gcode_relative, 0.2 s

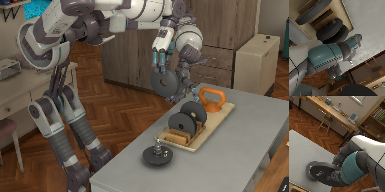R 612 -59 378, 1 0 -100, 0 -100 0, 10, tips 22 43 153, 34 73 155, 9 74 155. L 609 5 223, 0 -100 0, 1 0 100, 0, tips 123 -79 91, 29 -60 150, 7 -61 148. Base. Camera 1369 -1358 1004, -49 75 -45, 84 54 -3

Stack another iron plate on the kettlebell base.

T1 G91 G1 X-1.5 Y-1.5 Z3.4 A0.0 B0.0 C0.0 S0.0
T2 G91 G1 X-0.5 Y-21.0 Z1.4 A0.0 B0.0 C0.0 S0.5
